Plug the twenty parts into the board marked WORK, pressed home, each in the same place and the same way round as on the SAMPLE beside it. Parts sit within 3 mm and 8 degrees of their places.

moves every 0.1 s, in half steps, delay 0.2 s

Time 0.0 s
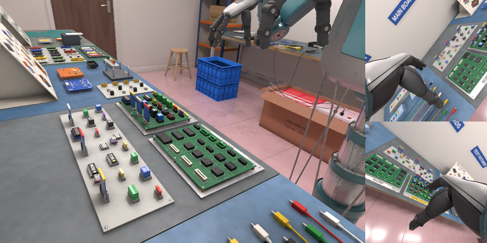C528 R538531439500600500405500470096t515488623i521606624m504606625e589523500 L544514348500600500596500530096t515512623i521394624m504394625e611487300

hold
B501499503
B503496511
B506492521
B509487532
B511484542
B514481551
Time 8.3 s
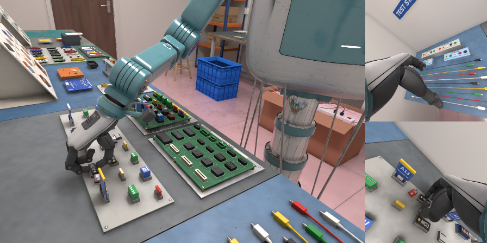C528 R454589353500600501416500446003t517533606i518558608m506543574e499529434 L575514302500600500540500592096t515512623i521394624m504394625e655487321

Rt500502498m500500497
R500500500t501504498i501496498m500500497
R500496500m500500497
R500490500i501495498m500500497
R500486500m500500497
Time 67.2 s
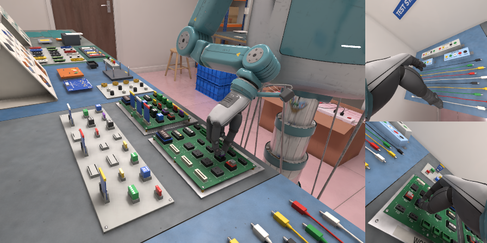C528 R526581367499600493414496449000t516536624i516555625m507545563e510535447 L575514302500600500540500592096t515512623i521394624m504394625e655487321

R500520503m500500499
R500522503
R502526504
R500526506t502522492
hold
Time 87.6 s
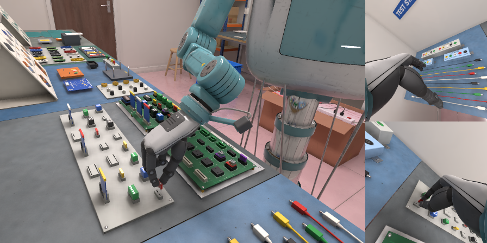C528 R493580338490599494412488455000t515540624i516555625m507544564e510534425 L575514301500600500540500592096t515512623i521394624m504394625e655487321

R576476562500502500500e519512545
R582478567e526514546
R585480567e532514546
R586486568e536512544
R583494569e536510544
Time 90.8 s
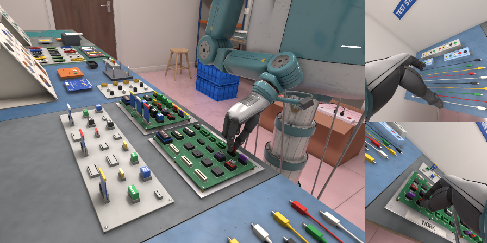C528 R534581372486599492411484456000t515542624i516553625m507545563e527539451 L575514302500600500540500592096t515512623i521394624m504394625e655487321

R502526504
R502526504t504527487i506472485
R502526504
hold
R499520504
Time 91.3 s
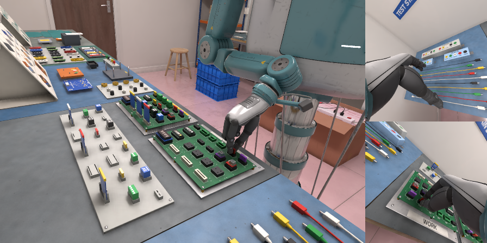C528 R535583372485598490411483457000t514543623i516554625m507545563e528539451 L576513302500600500540500592096t515512623i521394624m504394625e655487321

R497514503
R496508502
R496504499
R496502499
R497504500
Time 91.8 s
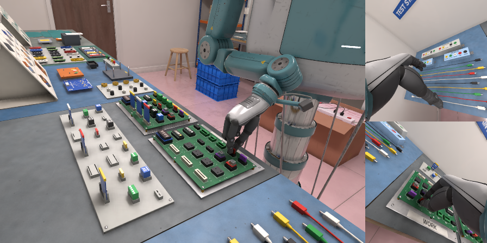C528 R535583372486599491412484456000t514543623i516555625m507545563e528539451 L575514302500600500540500592096t515512623i521394624m504394625e655487321

R497504500
hold
Rt503520491i504478490
R497502500t501507497i501492497
Rt500499500i500501500
R497500500t500499500
R497496500t500499500i500502500
R497480500t500498500i500502500e491500495
R496462499t500495500i499505500m500500502
R481454492t501494500i499505500m500499505
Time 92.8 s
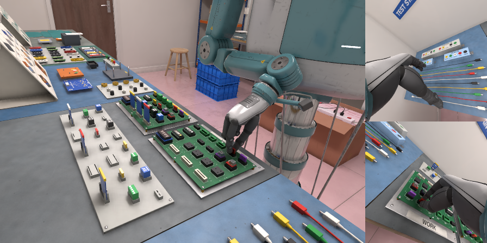C528 R534582372486599492412484456000t514540624i516556626m507545563e528539451 L575514302500600500540500592096t515512623i521394624m504394625e655487321

R460456485i499503500m500499504
R433464477501500498500m500499507
R414474468
R402484464501498498500m499500505e441484483
R398490463t500499501e438480484
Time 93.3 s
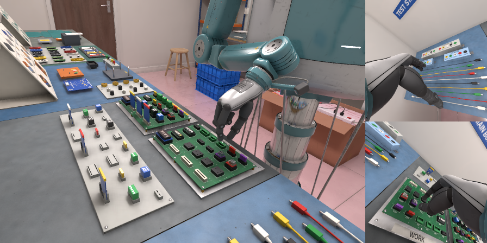C528 R526572369486599492411484456004t515533624i515561626m507543568e522539449 L575513302500600500540500592096t515512623i521394624m504394625e655487321

R395498463501500498500m500500502e443480483
R398506463e449480483
R396510461
R396514461501500498500
R399520464
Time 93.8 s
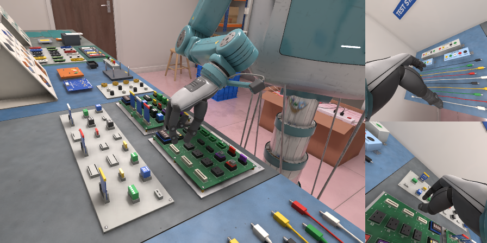C528 R499570359488599494411486455005t515532625i515561626m506543574e507534444 L575514302500600500540500592096t515512623i521394624m504394625e655487321

R407524468
R426526473498498499500
R447528481
R474532491
R493530496
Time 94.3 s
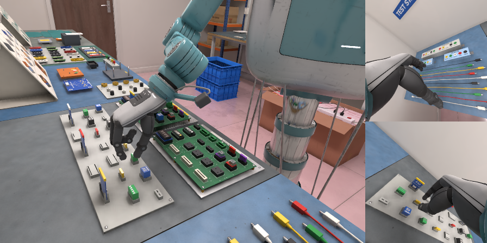C528 R474575350489599494411488455005t515532625i515561626m507543574e499529438 L575514302500600500540500592096t515512623i521394624m504394625e655487321

R502528501
R502526501
R502516501
hold
hold
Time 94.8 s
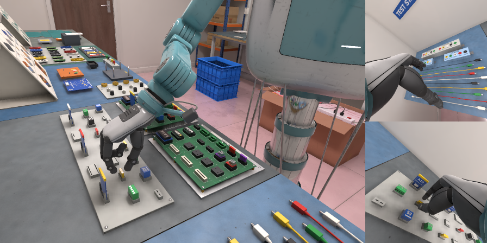C528 R470583349490599494412488455005t515532625i515561626m507543574e500530436 L575514302500600500540500592096t515512623i521394624m504394625e655487321

R500500500
Rt500504500i500496500
Rt501506500i501494500
Ri501494500
Rt500506500i501494500
Rt500505500i501494500
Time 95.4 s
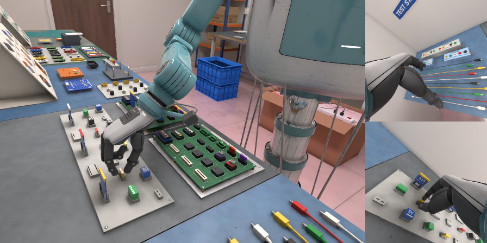C528 R471584349489599494412488455001t515535625i516558626m507543574e500530437 L575514302500600500540500592096t515512623i521394624m504394625e655487321

Rt500503499i500497499
Rt501507497i501492497m500500499
Rt501512495i501490495m500500497
Rt502515495i502491496
R500496500m500500497
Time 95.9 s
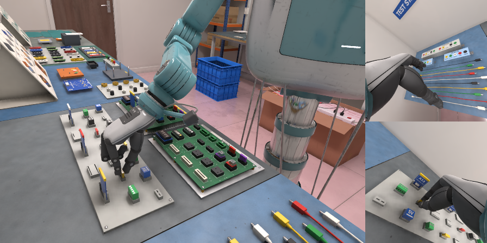C528 R471584349489599494412488455000t515537625i516553626m507543574e500530437 L575514302500600500540500592096t515512623i521394624m504394625e655487321

R500488500t502512496i502490496m500500497
R500484500i502488495m500500497
R500484500e490494499
R500488500m500500497
hold
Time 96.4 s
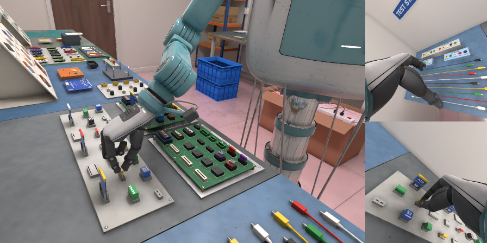C528 R471582349489599494412488455000t515539624i517554626m507543569e500530437 L575514302500600500540500592096t515512623i521394624m504394625e655487321

R500500500
Ri501489496m500500497
R502500501
R509492511
R519484524m500501499
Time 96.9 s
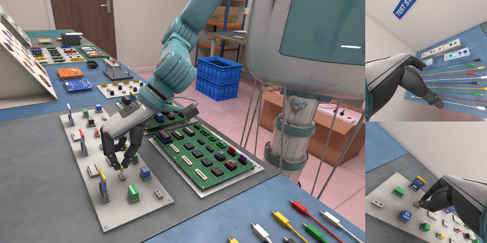C528 R471580349489599494412488455000t515539624i517554625m507543566e498529437 L575514302500600500540500592096t515512623i521394624m504394625e655487321

R530480542
R541478554
R553476567501500498500
R562476579e503492568
R568480584
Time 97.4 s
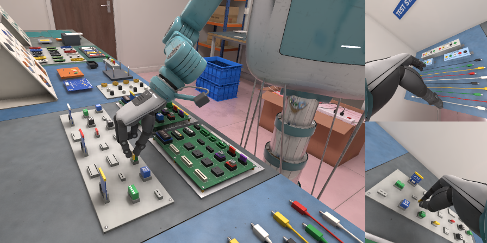C528 R477576357489599494412488455000t515539624i516554626m507544563e499529445 L575514302500600500540500592096t515512623i521394624m504394625e655487321

R568486584503500500500
R568494584
R566502586501500498500e517482570
R566510586
R565518581501498498500
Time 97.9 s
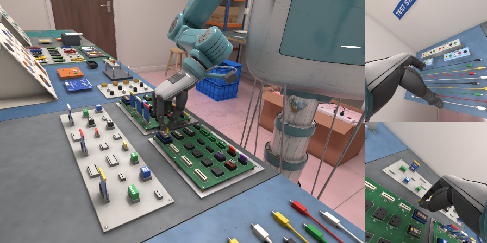C528 R494571379490599495412488454000t515539624i516554626m507544563e502527464 L575514302500600500540500592096t515512623i521394624m504394625e655487321

R560524572
R549526560501500498500
R535524545e515488529
R524522531e507490516
R513512516
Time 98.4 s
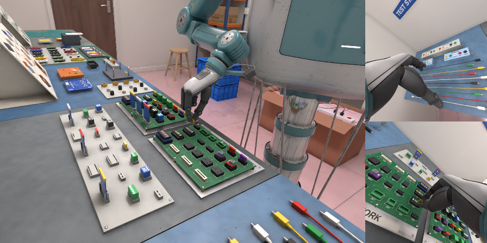C528 R510576399491599495412490454000t515539624i516554626m507544563e509522481 L575514302500600500540500592096t515512623i521394624m504394625e655487321

R505504507
hold
hold
R498504499
R498506499502498501500
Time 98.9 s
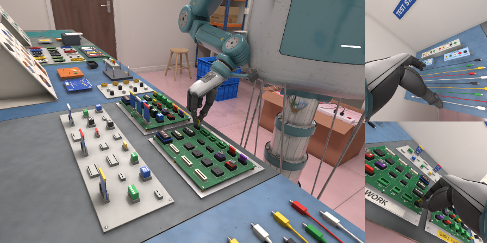C528 R514579404491600495412490454000t515539624i516554626m507544563e510520483 L575514302500600500540500592096t515512623i521394624m504394625e655487321

R501510498
R500514500
R500512500
hold
hold
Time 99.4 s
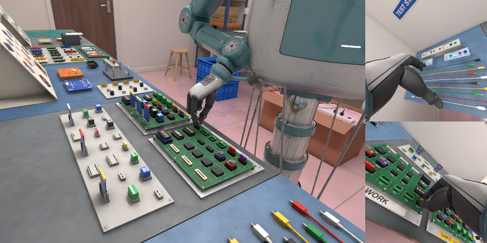C528 R514581403491599496412490453000t515540624i516553625m507544563e510521483 L575514302500600500540500592096t515512623i521394624m504394625e655487321

R502504501499500504500t503514495i503486494
R502506501496500507500t504523490i505477489
Rt505528487i506472485
R500508500499500502500
R499510502
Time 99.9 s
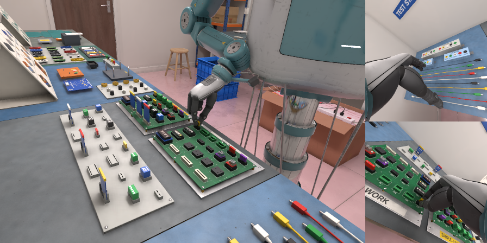C528 R514581403488599494413486453000t515540624i517553625m507544563e511521483 L575514302500600500540500592096t515512623i521394624m504394625e655487321

R499514502t505528486m500501499
R500520503
R500522503
R502526504
R502528504t504526487
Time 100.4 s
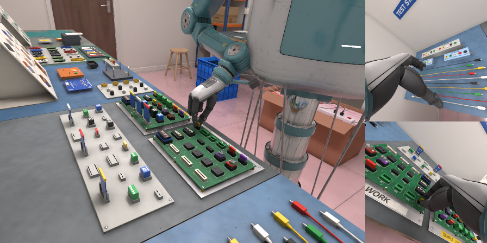C528 R514583403487599493413485453000t515542623i516553625m507545563e512521483 L576514302500600500540500592096t515512623i521394624m504394625e655487321

R499528504
hold
R497522503
R497516503
R496510502
R496506499
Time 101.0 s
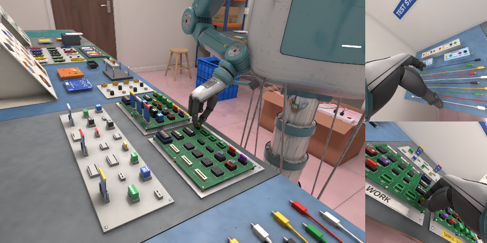C528 R514583404487599492413485453000t514543623i516554625m507545563e512521484 L576514302500600500540500592096t515512623i521394624m504394625e655487321

R496504499
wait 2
Rt502514495i503485494
R497504500t500501500i500500501
R497502500t500499500i500501500
R497498500t500499499i499502499
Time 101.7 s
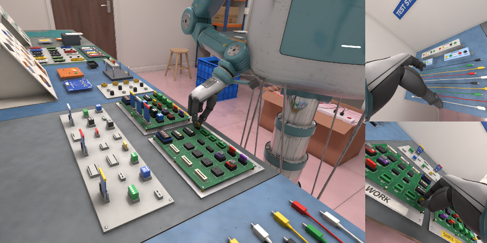C528 R514583404488599493413486453000t515542623i516554625m507545563e512521483 L575513302500600500540500592096t515512623i521394624m504394625e655487321

R497482500t500498499
R496464499t500498499i499503498e486494501
R480452496t500495500i499506499m500499504
R462452492t500495501
R439456488m500499508
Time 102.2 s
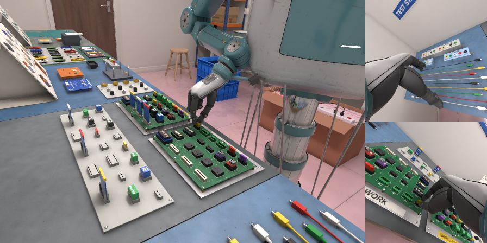C528 R514579404487599494413486453000t515538623i516556625m507545562e511521484 L575514302500600500540500592096t515512623i521394624m504394625e655487321

R421462485i500501501m500500503
R408468485500502500500t501499501m500498505e431454488
R405476482m499499504e432448487
R402484482
R402492482501500498500
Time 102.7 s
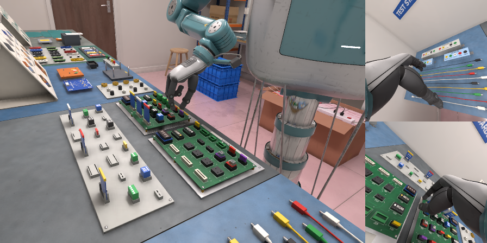C528 R497568400488599494413486454005t515533624i516562626m507544569e497512483 L575513302500600500540500592096t515512623i521394624m504394625e655487321

R404504483m500501502
R403510481500502500500
R402520482e473480482
R404526483
R406532483500500500500
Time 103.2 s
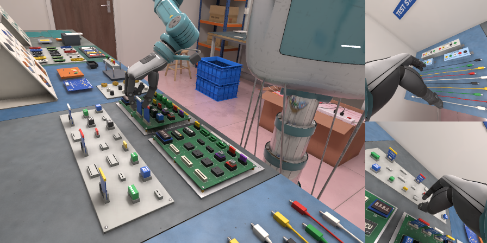C528 R471567395489599495412488454005t515533625i516561626m506543574e484501479 L575514302500600500540500592096t515512623i521394624m504394625e655487321

R414536484
R431538488498500499500
R451538493
R475536495
R491532498
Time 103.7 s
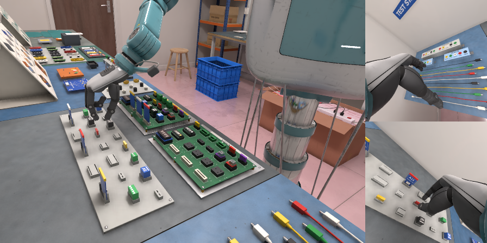C528 R447575391490599495412488454005t515533625i516561626m506544574e481502473 L575514302500600500540500592096t515512623i521394624m504394625e655487321

R500526500
R502522501
hold
R501504498
hold
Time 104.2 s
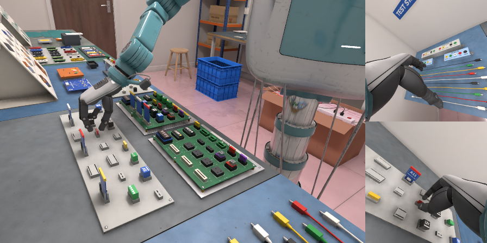C528 R444583391490599494412488454005t515533625i516561626m506544574e483507470 L575514302500600500540500592096t515512623i521394624m504394625e655487321

hold
Rt500504500i500496500
Rt500506500i501494500
hold
Rt500506500i501494500
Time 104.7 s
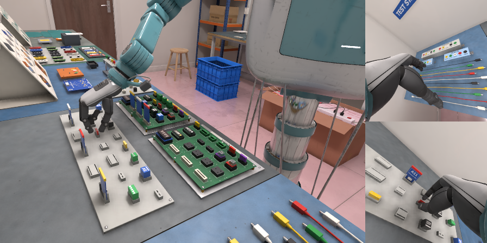C528 R444584390490599494412488454003t515534625i516560626m506544574e484508470 L575514302500600500540500592096t515512623i521394624m504394625e655487321

Rt500506500i501494500
R500494500t500504498i500495498
R499490502t501507497i501491496m500500498
R500484500t501513495i501489495m500500497
R500482500t502515495i502492496
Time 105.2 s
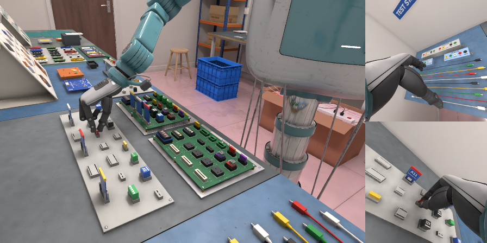C528 R444583391490599494412488454000t515537625i517553626m506544574e484508470 L575514302500600500540500592096t515512623i521394624m504394625e655487321

R500488500t502515495i501493497m500500497
Rt502514495i501494497m500500497
hold
Ri501494496m500500497
R503500500e496496499
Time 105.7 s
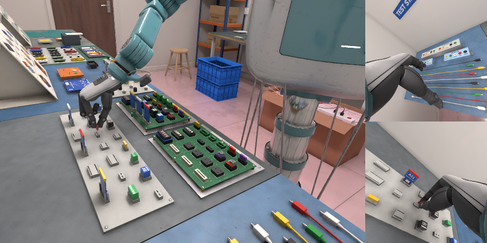C528 R444580391490599494412488454000t515536625i517551625m506544570e482505471 L575514302500600500540500592096t515512623i521394624m504394625e655487321

R520494496t503515495m500500497e497496500
R542486491
R567480486t502511496i502490496m500500497
R587476482501502498500
R599474479
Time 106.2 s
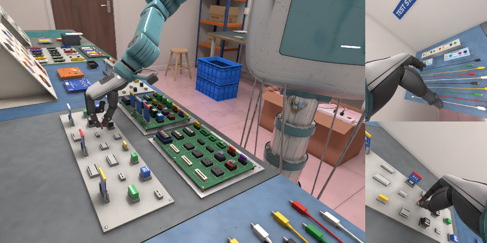C528 R450578389489599494412488454000t515540624i516555625m506544566e482505471 L575513302500600500540500592096t515512623i521394624m504394625e655487321

R603474478i502488496m500501498e525536490
R605478476e530542483
R606484477e538550477
R606490477e545556472
R605496479501500498500
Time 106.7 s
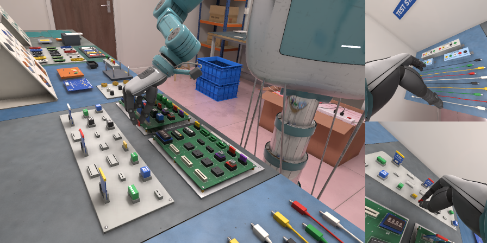C528 R477572384490599495411488455000t515540624i517554625m506545563e489514470 L575513302500600500540500592096t515512623i521394624m504394625e655487321

R603506478
R603516478
R602524479500500497500
R596528480e560538467
R577528484
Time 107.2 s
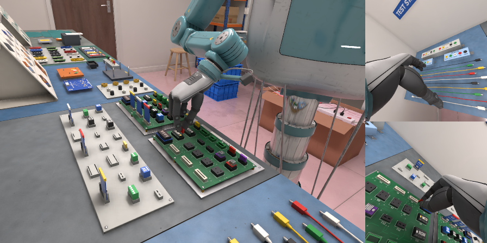C528 R505573378490599495411489455000t515539624i517554625m506545563e504529461 L575514302500600500540500592096t515512623i521394624m504394625e655487321

R553524487
R528516495
hold
hold
R500500500
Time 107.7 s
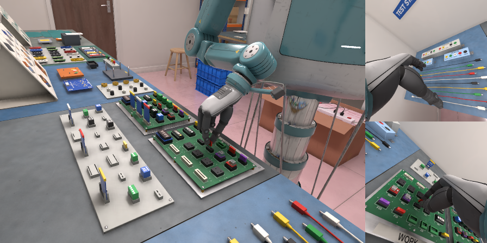C528 R520579375491599495411490456000t515539624i517554625m506545563e516536455 L575514302500600500540500592096t515512623i521394624m504394625e655487321

hold
R504500501502500501500
R506502502503500500500
hold
hold
hold
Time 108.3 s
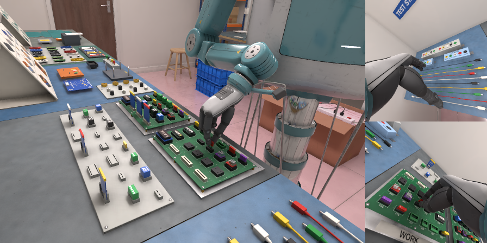C528 R521579375491600496411491455000t515539624i517554625m506545563e517536455 L575514302500600500540500592096t515512623i521394624m504394625e655487321

R499502502
R500506500
R500512500503500500500
R500514500
hold
Rt503510497
hold
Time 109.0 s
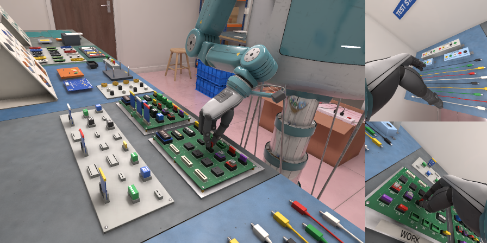C528 R521581375491600497411491455000t515540624i517554625m506545563e517536455 L575514302500600500540500592096t515512623i521394624m504394625e655487321

hold
R502504501497498503500t503517493i502482492m500500501
R502506501495498509500t505526488i505474486
R502506501t504527487i503472485
R501506498i500472484m500500499
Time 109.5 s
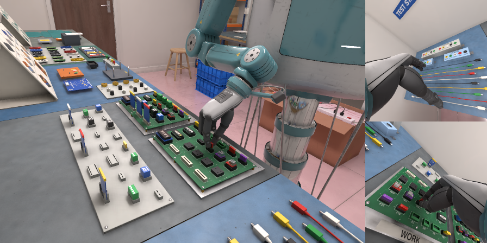C528 R521581375491600497411490455000t516540624i519553625m506545563e517536455 L575514302500600500540500592096t515512623i521394624m504394625e655487321

R500510500t505526487i504473485
R500514503
R499518504
R500524506
R502526507
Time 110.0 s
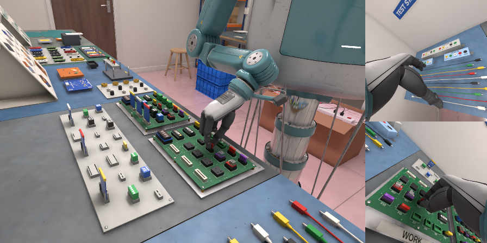C528 R521582375488599495412486455000t515541623i516553625m506545563e518536456 L575514302500600500540500592096t515512623i521394624m504394625e655487321

R502528507t504526487
R500528506
hold
R499522504
R499516504
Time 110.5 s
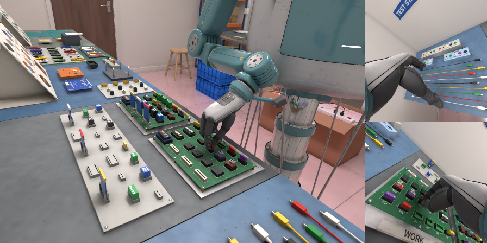C528 R521583375487599493412485455000t513543622i516554625m506545563e518536456 L576513302500600500540500592096t515512623i521394624m504394625e655487321

R497510503
R496506502
R496504502
hold
hold
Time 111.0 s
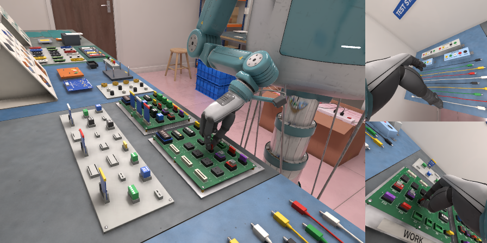C528 R521583375488599495412487455000t514542623i516554625m506545563e518537456 L575514302500600500540500592096t515512623i521394624m504394625e655487321

Rt502513495i502485494
Rt500501500i500499500
R497502503t500499500i500501500
R497498503t500499500i500502500e493498496
R499482502t500499499i500502499
R494462500t500498499i500502499
R479454500t500495500i499505500m500498503
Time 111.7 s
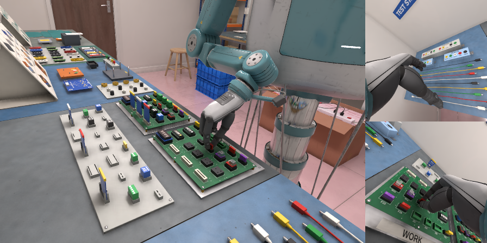C528 R521582375488599495412487455000t514539623i516556626m506545563e517536456 L575514302500600500540500592096t515512623i521394624m504394625e655487321

R457458501t501494501m500498505
R432468500m500499508
R412478501t501497501i500501500m500501505e440470515
R399488501498500499500m500500503e432462518
R394496501m500500502e435458521
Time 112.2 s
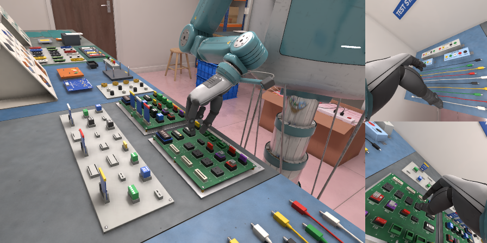C528 R510572376488599495412487455004t515534624i515561625m506543569e511534457 L575514302500600500540500592096t515512623i521394624m504394625e655487321

R392506503m500500502
R394510504m500500502
R397516504500500500500m500500502
R404522502m500500502
R422526502498500499500m500500502
